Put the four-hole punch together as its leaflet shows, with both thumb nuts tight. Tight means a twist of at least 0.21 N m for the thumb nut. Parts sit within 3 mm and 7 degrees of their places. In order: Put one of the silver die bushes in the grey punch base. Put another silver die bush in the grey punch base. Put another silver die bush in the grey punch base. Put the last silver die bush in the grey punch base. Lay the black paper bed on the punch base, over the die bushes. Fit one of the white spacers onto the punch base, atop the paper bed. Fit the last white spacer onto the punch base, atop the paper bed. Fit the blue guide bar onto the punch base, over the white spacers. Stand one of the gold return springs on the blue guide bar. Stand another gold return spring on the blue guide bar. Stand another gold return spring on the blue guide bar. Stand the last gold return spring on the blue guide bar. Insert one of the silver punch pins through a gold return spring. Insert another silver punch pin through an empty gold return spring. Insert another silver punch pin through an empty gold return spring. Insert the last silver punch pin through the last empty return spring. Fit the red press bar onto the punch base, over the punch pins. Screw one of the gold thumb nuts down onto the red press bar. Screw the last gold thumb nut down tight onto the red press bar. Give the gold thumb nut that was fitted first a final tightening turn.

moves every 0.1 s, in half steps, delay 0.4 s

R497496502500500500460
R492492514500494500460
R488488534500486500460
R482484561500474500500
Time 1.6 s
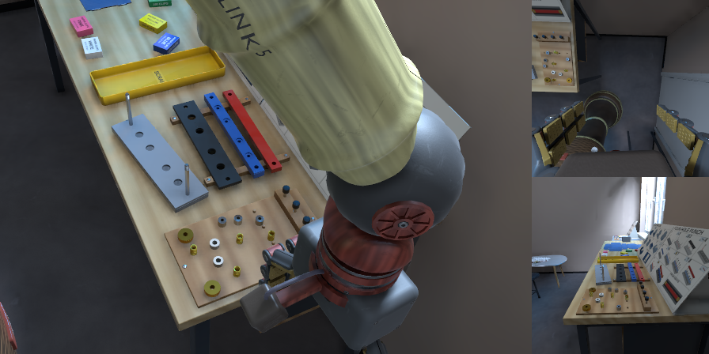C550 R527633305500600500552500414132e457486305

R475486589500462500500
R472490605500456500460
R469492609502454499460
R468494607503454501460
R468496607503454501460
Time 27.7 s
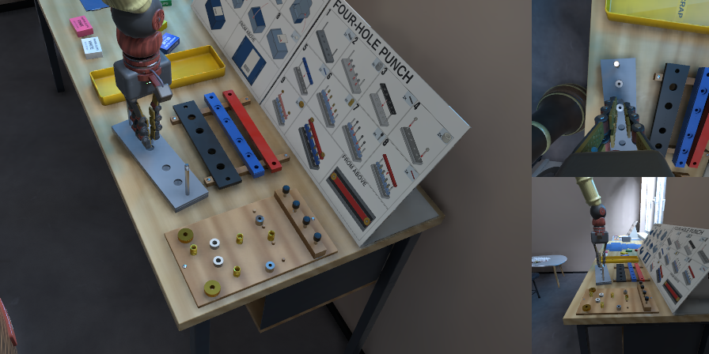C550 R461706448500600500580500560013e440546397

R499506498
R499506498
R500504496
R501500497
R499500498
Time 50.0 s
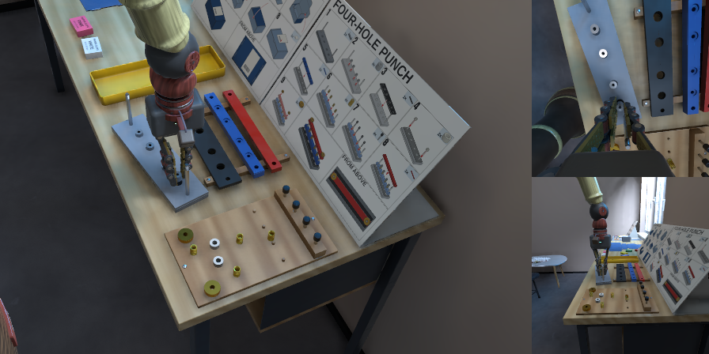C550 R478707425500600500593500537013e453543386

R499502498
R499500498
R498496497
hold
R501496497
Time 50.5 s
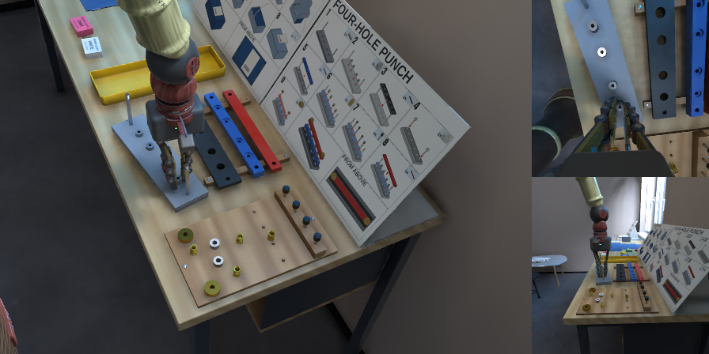C550 R478710425500600500593500537013e453545387

hold
hold
hold
hold
R499498498
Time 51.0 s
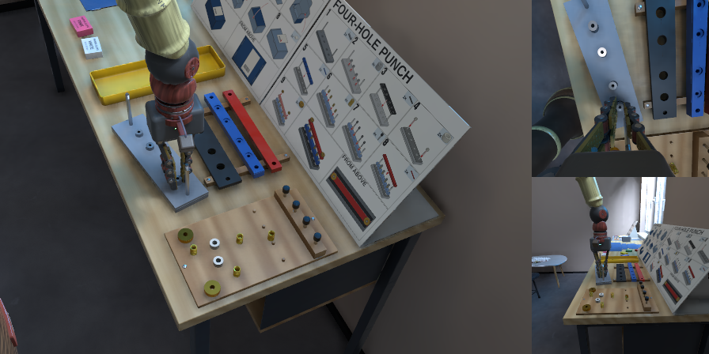C550 R478710425500600500593500537013e453545387

hold
R500498500
hold
R499498498
R498498497
hold
R500498496
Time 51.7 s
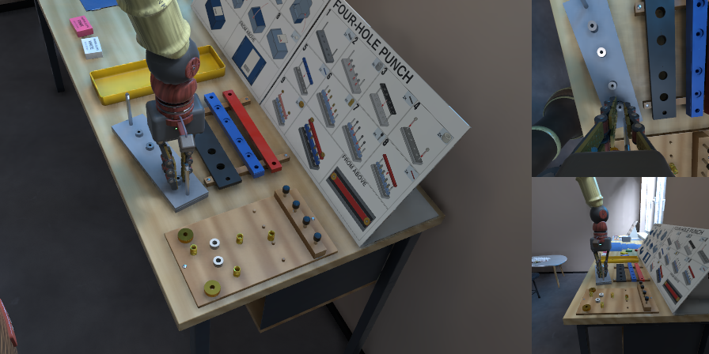C550 R478710425500600500593500537013e453545387

R501498497
R500496500
R499498498
hold
hold
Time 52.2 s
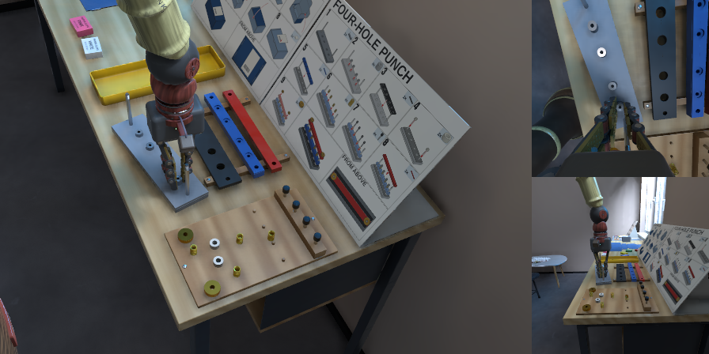C550 R478710425500600500593500537013e453546387

hold
R500498496
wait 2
R499496498
R499496498500500500514
R499496498500500500511
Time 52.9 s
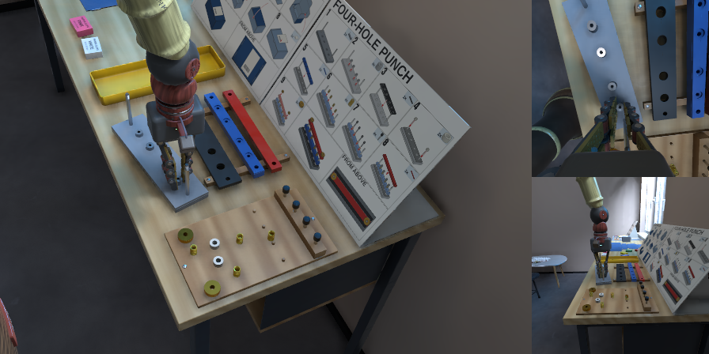C550 R478711425500600500593500537013e453546387

hold
hold
hold
hold
R501490497
R501470497
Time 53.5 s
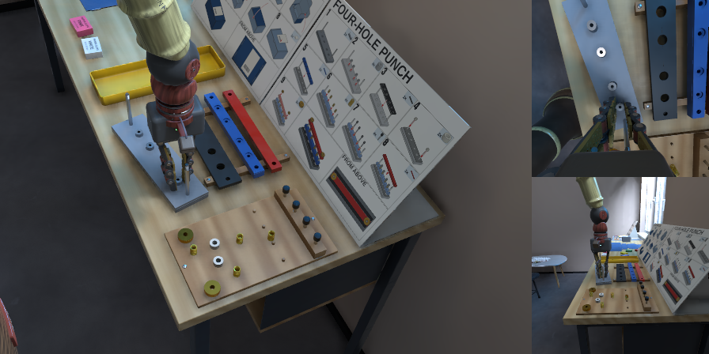C550 R478711425500600500593500537024e453546387

R504454510500498500537
R512448535500496500500
R524454561500494500500
R533472583500492500500
R535490594500492500500
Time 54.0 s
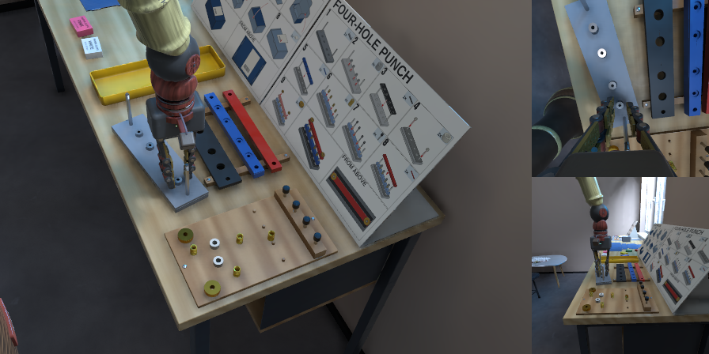C550 R478704427500600500593500538025e453542386

R535502589500492500500
R530508573500494500500
R517516542502496499500
R506520517
hold
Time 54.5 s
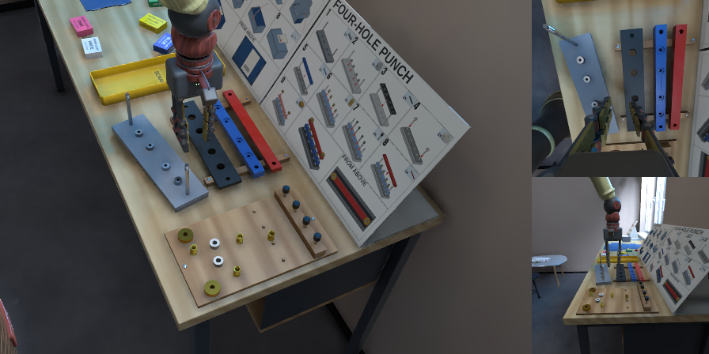C550 R486701448500600499590501544045e453548392

hold
hold
hold
R501498497
hold
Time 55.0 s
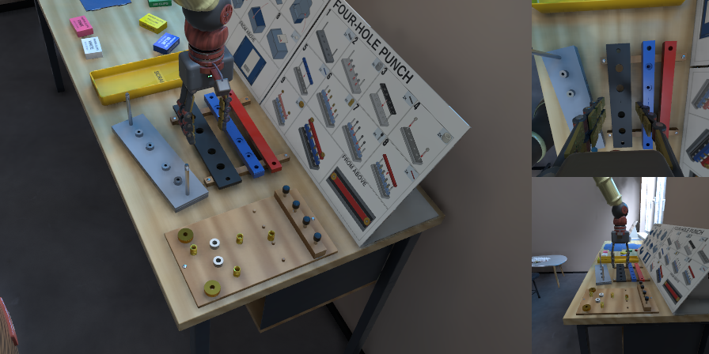C550 R489704454500600500589500545062e453555395

hold
hold
R498496497
hold
hold
R498496497
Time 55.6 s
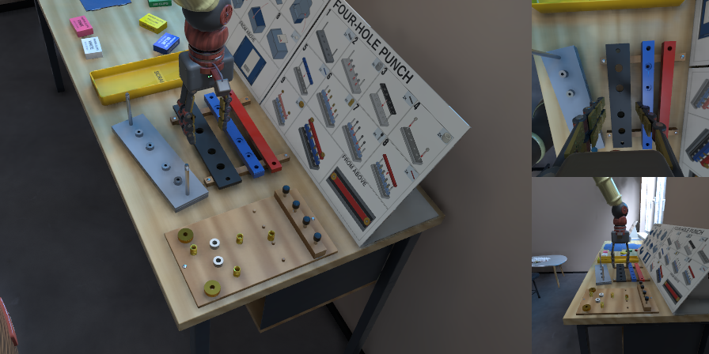C550 R489705454500600500589500545062e453555395

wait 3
R499512498
R499528498
R498534497
R499526498
R499512498
hold
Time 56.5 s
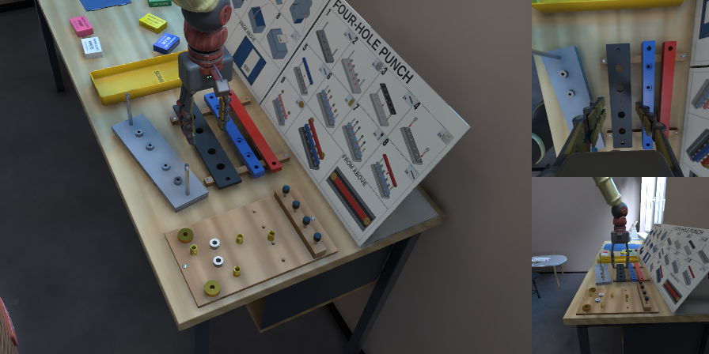C550 R489707454500600500589500545062e454558395

hold
R500494496500500500478
hold
hold
R499496498
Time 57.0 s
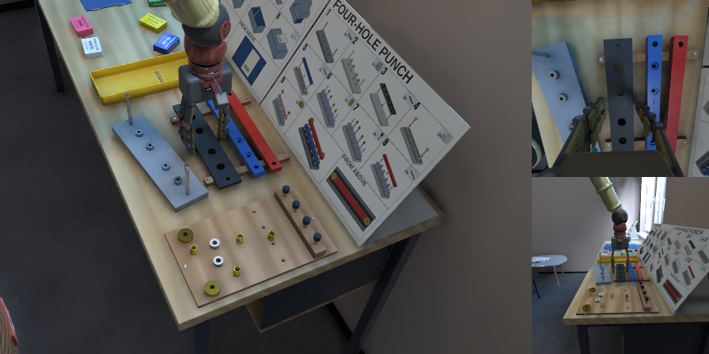C550 R489712454500600500589500545062e454561396

hold
hold
hold
hold
hold
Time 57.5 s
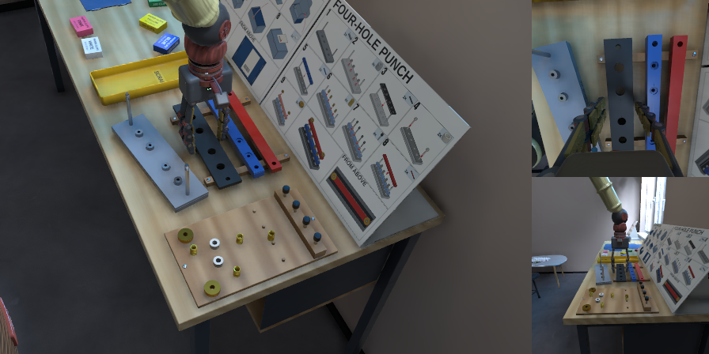C550 R489712454500600500589500545054e454561396

hold
hold
hold
R499476498501498502500
R498452497
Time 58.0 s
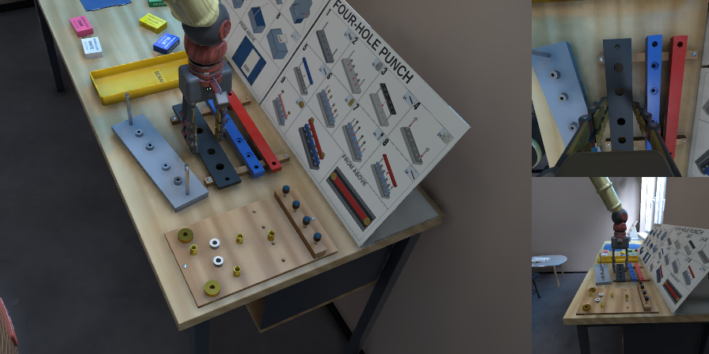C550 R489712454500600500589500545049e454561396

R498422497500494500500
R490406492500490500500
R480396487500490500500
R467404478498490501500
R450428470498488501500
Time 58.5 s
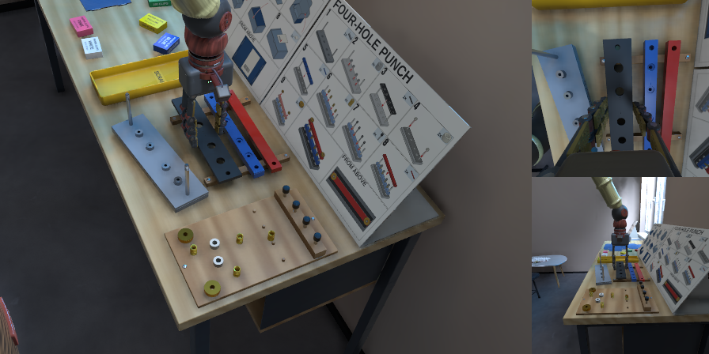C550 R488704454500600500588500547049e453554394

R436456462498490501500
R427484459498490501500
R430500459498490501500
R449514468
R475518483500496500500
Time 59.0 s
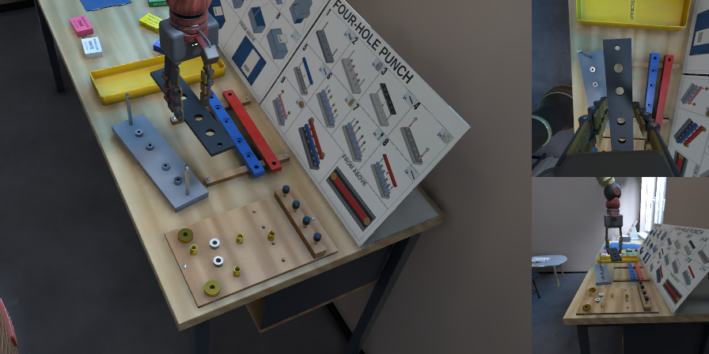C550 R478683448500600500583500556049e446532389

R491512494
hold
hold
hold
hold
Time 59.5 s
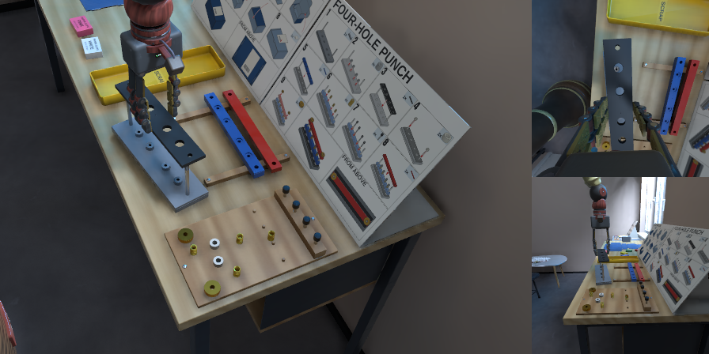C550 R467687442500600500580500560049e441530388

hold
hold
hold
R500496496
hold
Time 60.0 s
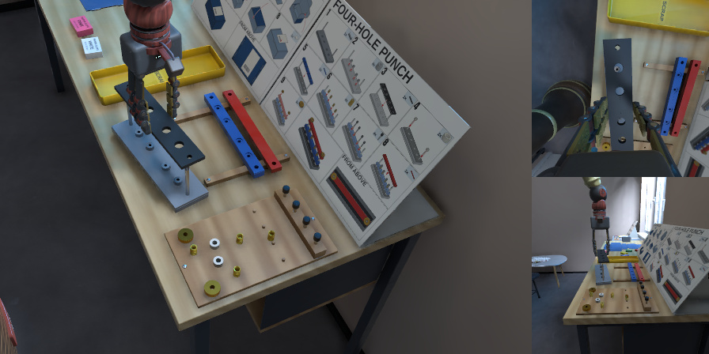C550 R467687442500600500580500560049e441530388

R497498495
R496500493
R493502493
R493504493
R496504493
R499506494
R498504497502502499500
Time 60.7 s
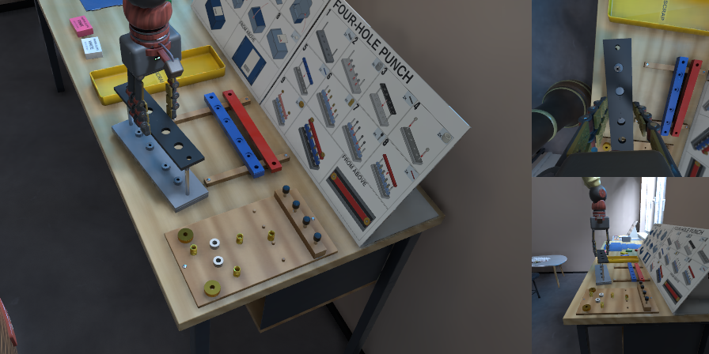C550 R467687441500600500580500560049e441530388

R498502497504502495500
R497502495506500494500
R497500495504500495500
R497502495
R497504495
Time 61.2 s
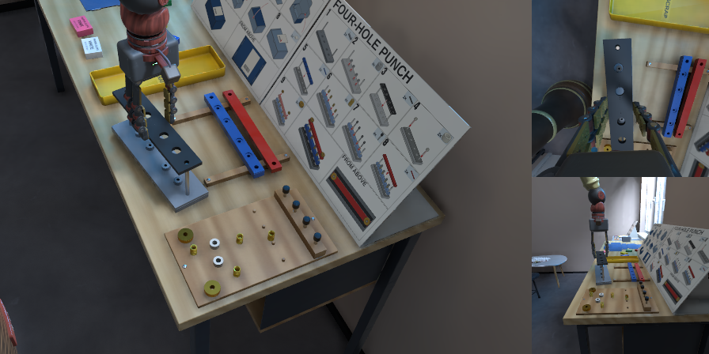C550 R466690441501600501580499560049e440531389

R497506495500500500500
R497506495
R497504495
R497504495
R497504495
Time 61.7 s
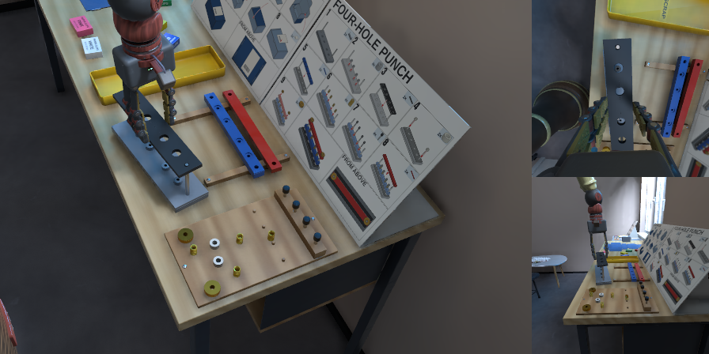C550 R466691441504600503580495560049e440532389

hold
hold
R498516497496500505500
R499536498492500510500
R499552498
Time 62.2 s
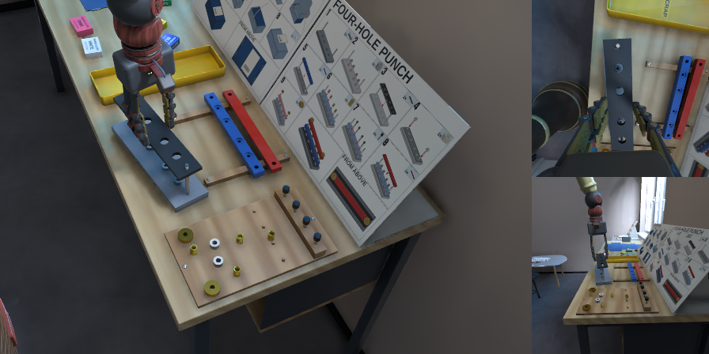C550 R466693441505600504580494560049e440533389

R500554496
R500542496
R498524497
R498510497
hold
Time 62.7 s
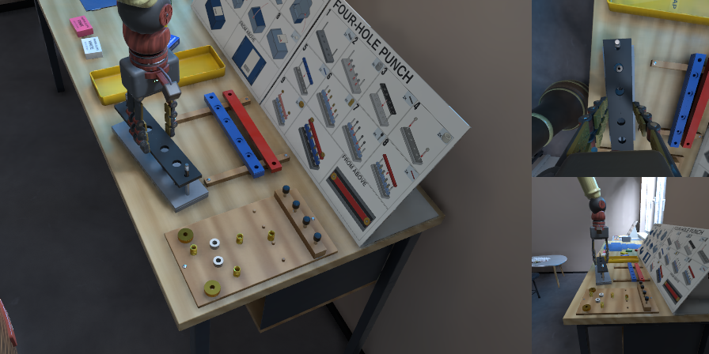C550 R466702441500600499580500560049e443543393

hold
hold
R500498496
R500502496
R500506496
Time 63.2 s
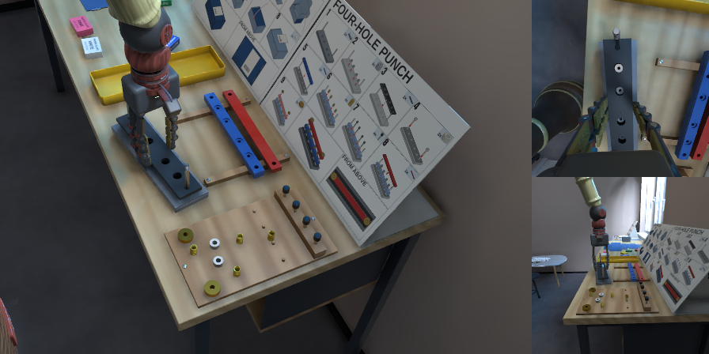C550 R466708441500600500580500560049e443546394

R498506497
R498506497
R498506497
R498504497
hold
R499496498
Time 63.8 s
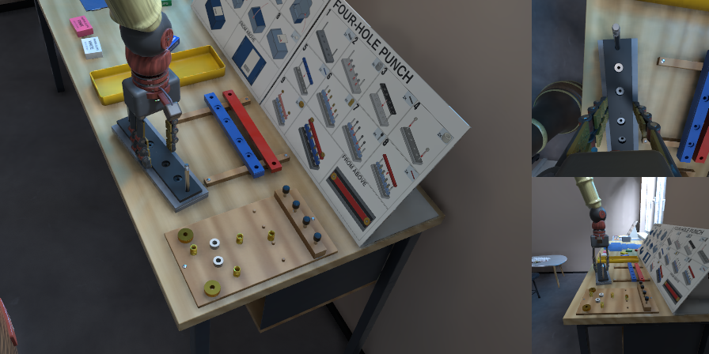C550 R466710441500600500580500560049e443548394

hold
hold
hold
R500496496
hold
R498496497500500500514
R498496497500500500511
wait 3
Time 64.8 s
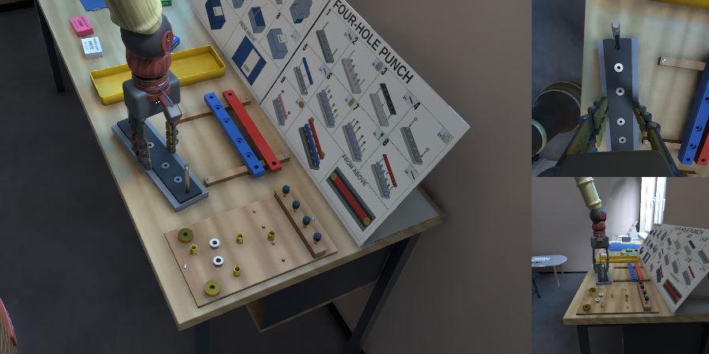C550 R466710441500600500580500560049e443549395

hold
hold
R501484497
R501466497501502502467
R505438492
R509418480500500500500
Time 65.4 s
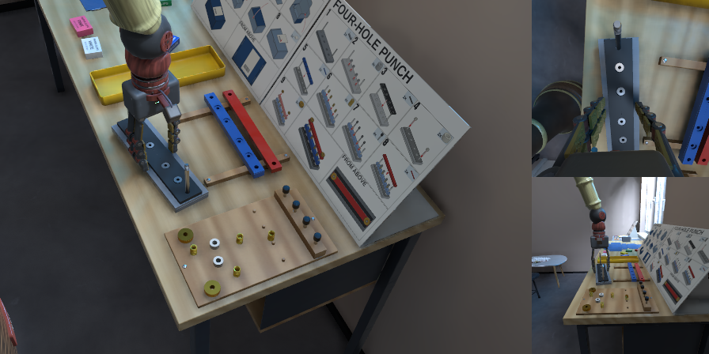C550 R466710440500600500580500560060e443549395

R518412465
R527420445
R536436430
R544452420
R550470414
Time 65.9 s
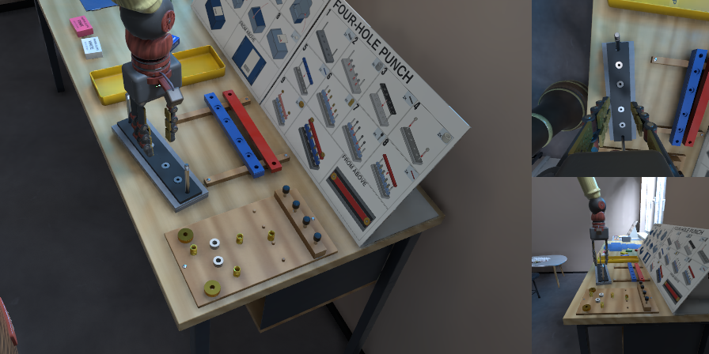C550 R468695437500600501580500560033e443534389

R550482410
R549492408
R549496408
R550504410
R550514410
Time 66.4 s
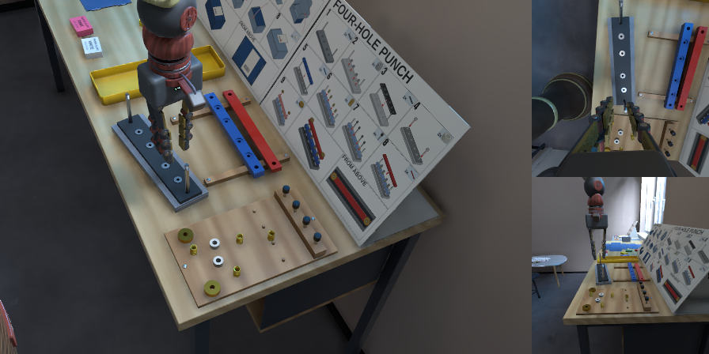C550 R480684416499600501580500560027e451522375

R547526414
R545542417
R536560433
R526574451
R514570473
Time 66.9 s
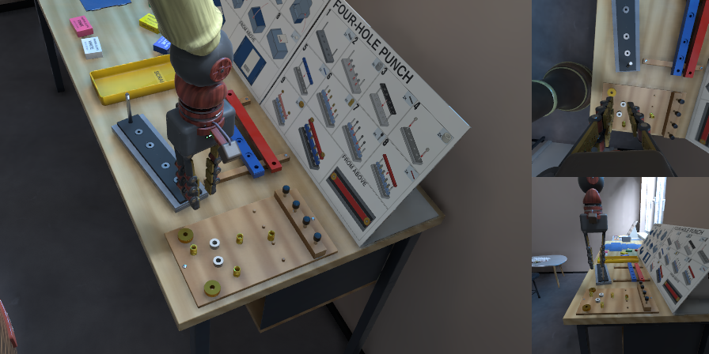C550 R493687393499600501580500560027e462522363

R504556488
R500532496
hold
R501498497
hold
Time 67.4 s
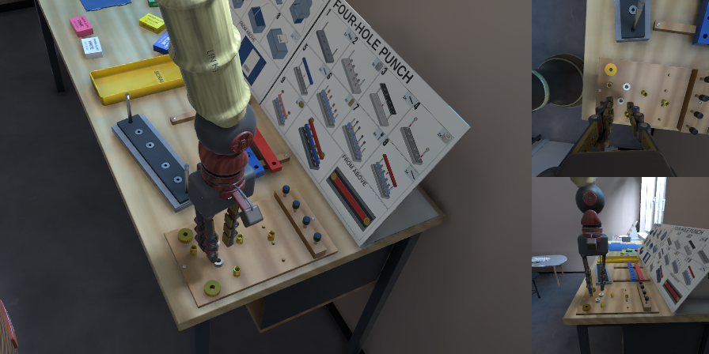C550 R499704382499600500580501560027e472536361

hold
hold
R500498500
R500498500
hold
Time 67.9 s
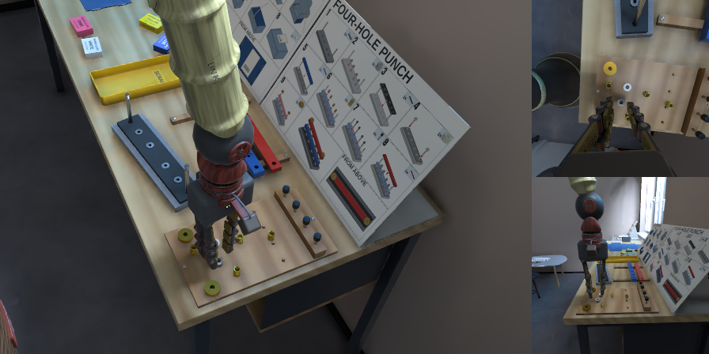C550 R499706382500600500580500560027e473537361

hold
R502510499
R502524499
R499528498
R499522498
R499510498
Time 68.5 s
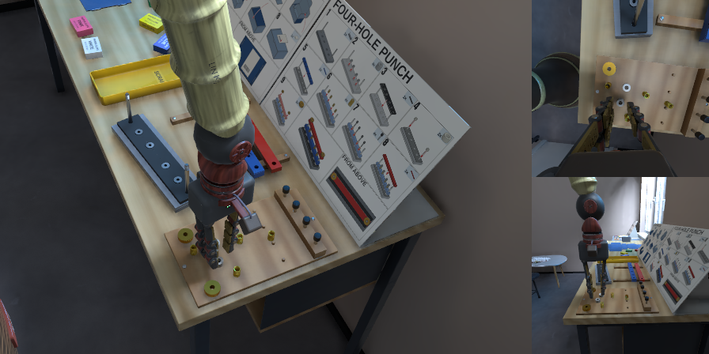C550 R500707382500600500580500560027e473538361

hold
hold
R501496497500500500481
hold
hold
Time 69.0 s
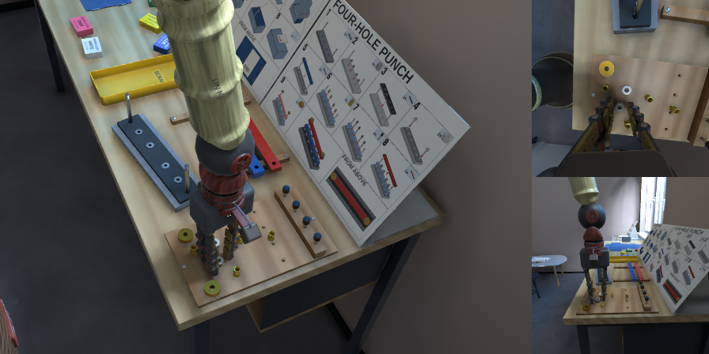C550 R500712382500600500580500560027e474543362

hold
hold
hold
hold
hold
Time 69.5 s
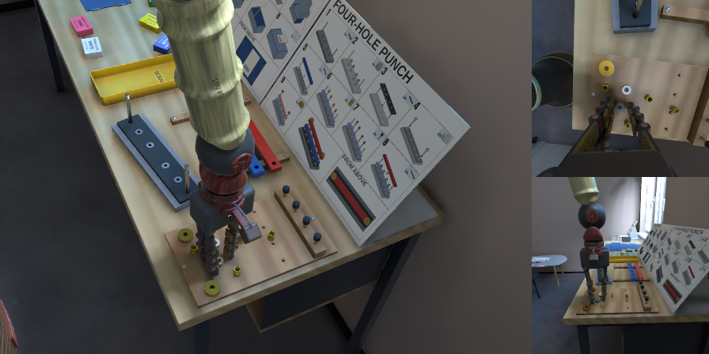C550 R500712382500600500580501560025e475543362

hold
hold
hold
hold
hold
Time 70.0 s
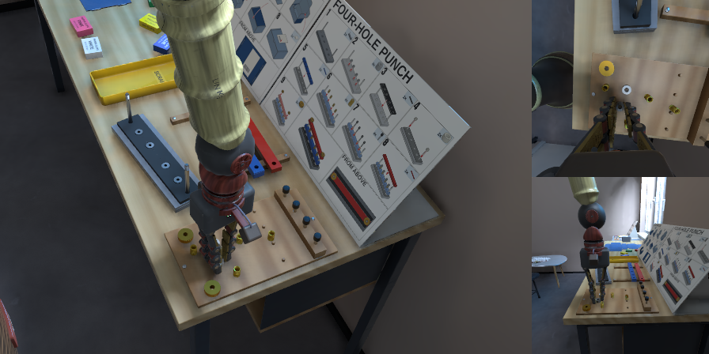C550 R500712382500600500580501560015e475543362

hold
R498496497
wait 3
R499478498
R497454499
R494426509
R486410518
R476408537
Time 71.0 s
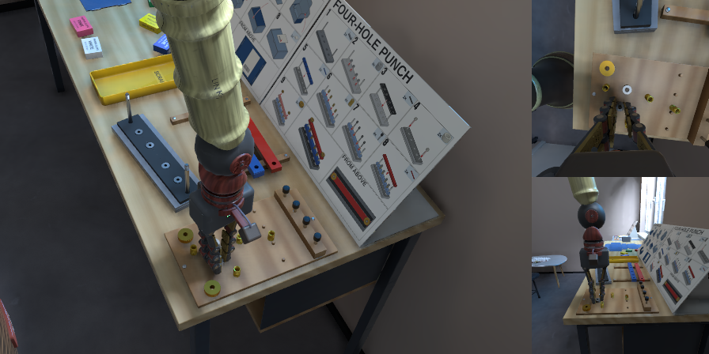C550 R499711382500600500580501560015e474542362

R465418553
R457434567
R454448576
R448462582
R444470585
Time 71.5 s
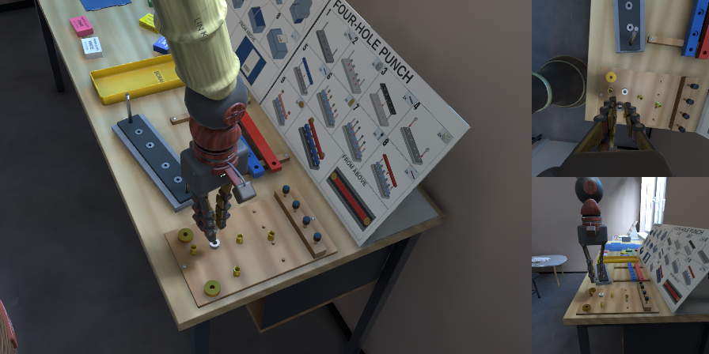C550 R494690390500600500580500560015e464524362

R444478585
R443486586
R444492587
R445494589
R444496587
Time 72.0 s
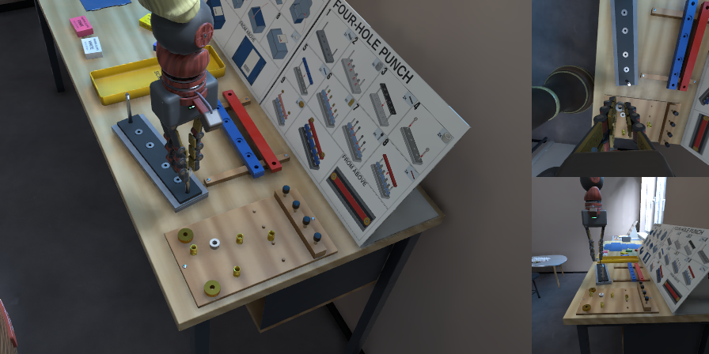C550 R479680414500600499580500560015e450519372

R444498587
R444498587
R444498587
R443500586
R443502583
